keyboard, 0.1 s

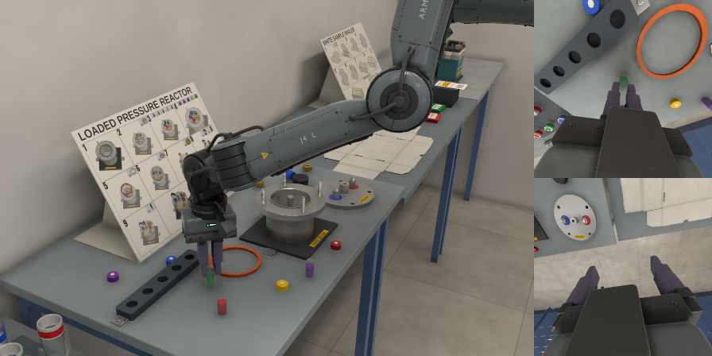R 359 410 1454, 0 100 0, 47 0 88, 94. L -102 640 941, 0 100 0, 96 1 28, 15. Base. Camera 1510, 0 43 90, 100 -1 0

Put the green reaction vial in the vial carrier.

L> d8 r13 w12 x5
